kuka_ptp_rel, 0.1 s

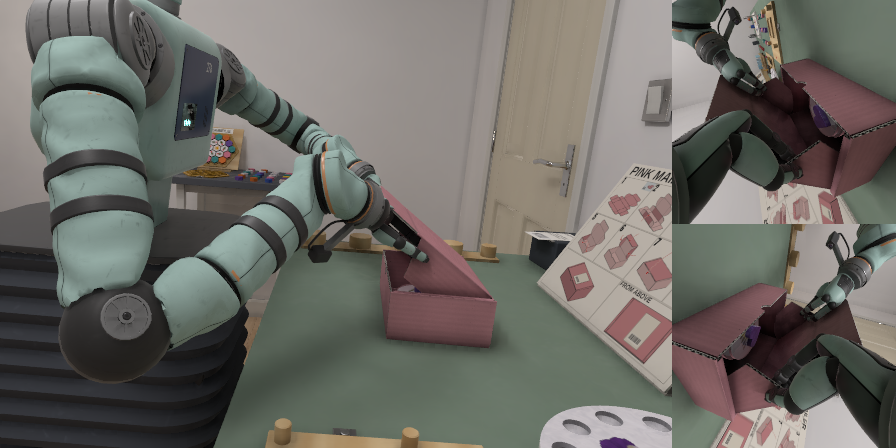R joints 19 34 -30 132 39 -63 -30, 452 -88 928, 83 -2 -56, 7 99 7, 0, tips 12 23 104, 17 33 102, 4 33 102. L joints 46 61 -63 132 18 -47 11, 456 92 927, 82 -2 -57, -3 100 -7, 0, tips 12 -23 104, 17 -33 102, 4 -35 101. Torso joints 251. Base. Camera 324 -799 1117, 0 98 -21, 100 1 8

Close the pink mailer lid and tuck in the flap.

R: PTP_REL {A1 -3.09, A2 -0.55, A3 -0.81, A4 -0.95, A5 -6.07, A6 6.53, A7 -3.40}
L: PTP_REL {A1 -4.71, A2 -1.88, A3 1.11, A4 -1.06, A5 -9.07, A6 2.26, A7 -0.36}
